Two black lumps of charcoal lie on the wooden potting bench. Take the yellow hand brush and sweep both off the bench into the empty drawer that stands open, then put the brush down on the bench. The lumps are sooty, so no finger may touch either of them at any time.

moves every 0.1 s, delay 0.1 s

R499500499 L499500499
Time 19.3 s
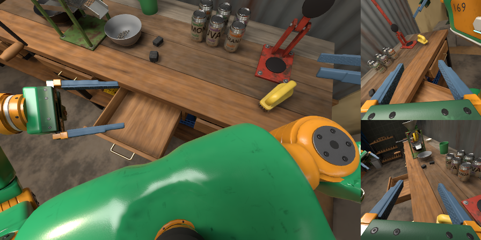C569 R576561306419533549558532575080e593548238 L468570286590533527518530406080e416583231

R496500506500500498500
R492501516501500495500
R486503529503500492500
R481504540504500490497
R477506546505500489500
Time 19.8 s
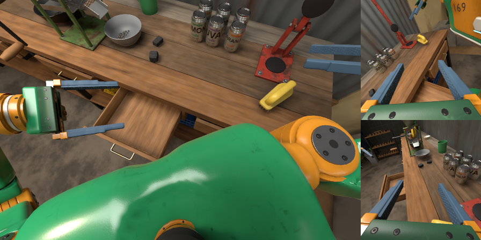C569 R572562316422538549560525576080e594547241 L468570286590533527518530406080e416583231

R475507548507501490500
R473508547509503491500
R472508546511504492500
R471508545512505493500
R470509544513506493496
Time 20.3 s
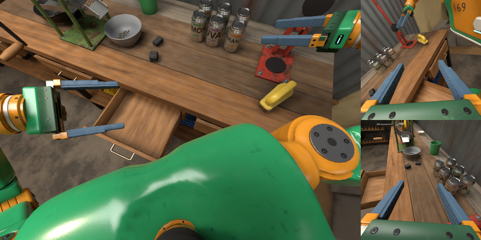C569 R558566341430544556564504577077e596545255 L468570286590533527518529406080e416583231

R470511544514507494500
R469512543515509495500
R476508530512507497500
R489502512
Re499492502 Le500500500
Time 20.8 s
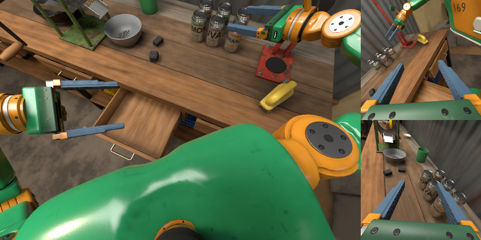C569 R544571360440536571571483569073e595545268 L468570286590533527518529406080e416583230

R501499498501501500500
Re498490503
hold
R495502504502502500497e498494505
R486505515507506499497
